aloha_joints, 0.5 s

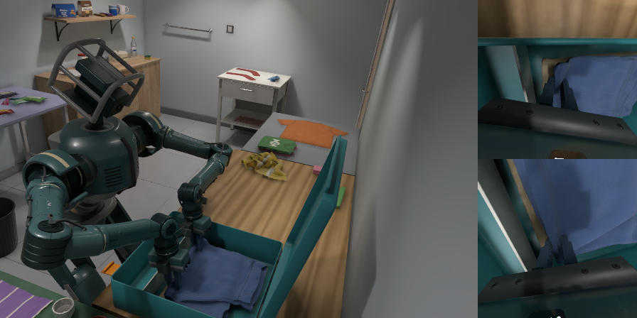R joints 101 47 -115 119 -102 68 -18, 421 -178 834, 18 1 -98, 98 4 18, 18. L joints 79 18 -89 107 -111 90 167, 407 3 834, 17 0 -99, 97 -20 17, 13. Torso joints 323. Base. Camera 802 -847 1646, -28 85 -45, 93 35 9
[1.379, 0.306, -1.560, 1.860, -1.930, 1.572, 2.920, 0.12, 1.763, 0.820, -2.003, 2.084, -1.779, 1.192, -0.312, 0.16, 0.323, 0.000, 0.000, 0.000]

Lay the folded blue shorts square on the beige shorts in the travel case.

[1.378, 0.307, -1.542, 1.848, -1.879, 1.582, 2.884, 0.24, 1.765, 0.819, -1.992, 2.069, -1.714, 1.210, -0.348, 0.24, 0.323, 0.000, 0.000, 0.000]
